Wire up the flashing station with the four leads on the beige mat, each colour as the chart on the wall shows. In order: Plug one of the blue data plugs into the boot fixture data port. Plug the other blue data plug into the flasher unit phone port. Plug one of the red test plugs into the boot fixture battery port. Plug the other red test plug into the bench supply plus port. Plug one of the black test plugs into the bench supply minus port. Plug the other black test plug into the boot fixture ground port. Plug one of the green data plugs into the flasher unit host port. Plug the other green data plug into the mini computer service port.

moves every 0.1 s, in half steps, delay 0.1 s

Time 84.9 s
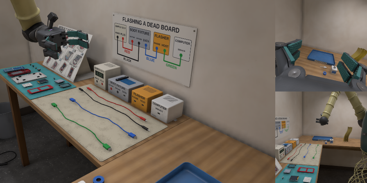C524 R452544451577506436436510424112e399435429

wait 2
R498504499502502501500
R494512499504502505500
R492520498508504507500e499500502
R488528497511506509500e498502503
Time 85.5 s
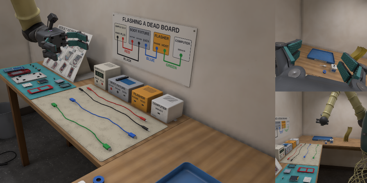C524 R451547450575511435434511426112e399436429

R481536496514508511500e501502503
R476544497517510515500e503502502
R473550498520512517500e503502502
R465558500524514519500e504504500
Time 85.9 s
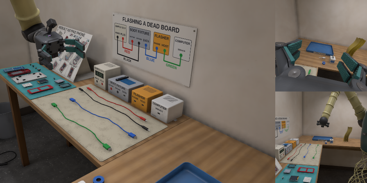C524 R447556450568526432428513432112e399436430

R457564502525516520500e506504501
R449568504529520522500e506504501
R443570510533524522500e507504500
R433572518536528522500e509504501
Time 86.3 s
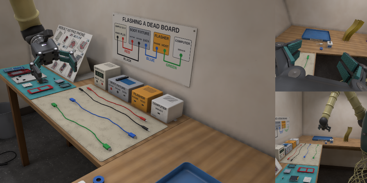C524 R436571451553549431417514446112e400437432

R425572525538532523500e511506502
R418572532539536524500e511506502
R412568543541538525500e512506500
R407562554542542523500e513506498
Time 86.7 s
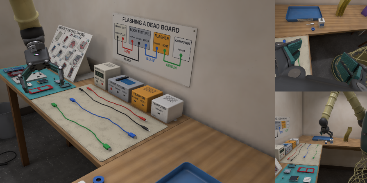C524 R421585456530571437406513469112e401439433

R405556564545548522500e513506498
R407550577546552521500e514506499
R411540586544556520500e516506500
R416532597543560519500e516508500
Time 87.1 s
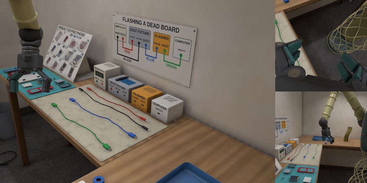C524 R401597471499591458400503508112e402440434

R427522603544562517500e517508499
R439514610542566516500e517508499
R451504613540568515500e519508500
R467498613538570514500e518510501
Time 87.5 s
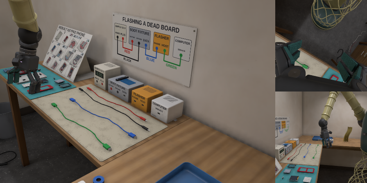C524 R386602494477597492415484551112e403442436

R483492611535572512500e518510501
R497488606532574510500e518512501
R512484596529574510500e518510501
R526484585527574509500e518510501
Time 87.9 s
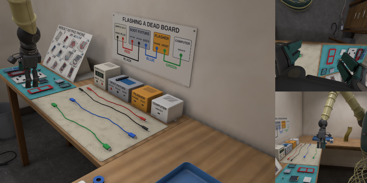C524 R383600517476593528454464581112e405444438

R539484575525574505500
R548486559521572503500
R554486546519570504500e516512500
R558488535515570502500e515512502
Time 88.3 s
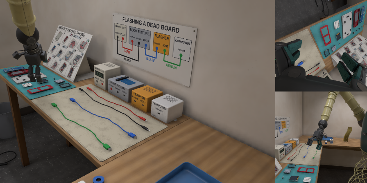C524 R392597532495586551502449586112e406446439

R560490520513568501500e514510504
R559494507509564501500e511508504
R556496496507560500500e509510505
R552498487505556499500e506510506
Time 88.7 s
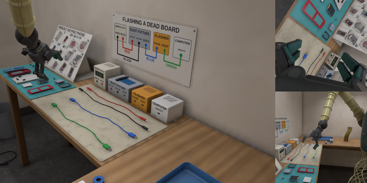C524 R406595536524581554546442567112e409449440

R547500479504554498500e504508505
R542500474502550497500e503508507
R536500471499546497500e501506505
R531500472499540497500e499504506
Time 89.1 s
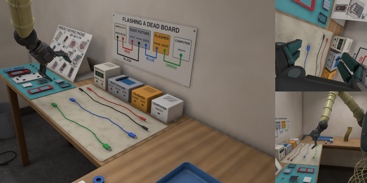C524 R415595531541580544565440547112e410450440

R525500471498536496500e499504506
R519500472498532496500e500504504
R515500474498526496500e500504504
R513500478497522498500
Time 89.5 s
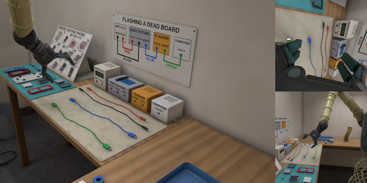C524 R420595525553579532573439530112e411451441

R509500482498516499500
R505502487498512499500
R502500492498508499500
hold
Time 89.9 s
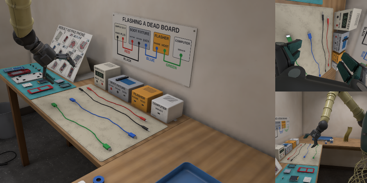C524 R422595522556579524576439523112e410451442

hold
R508508507500494504460
R515518514497484512460
R521528520494472517460
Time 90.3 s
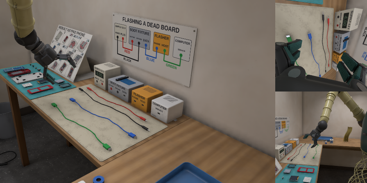C524 R423597523552581526577442527099e414453441

R524534522491462523460
R519534519487468529460
R513530513481478535500
R510528511474484536500e609582465
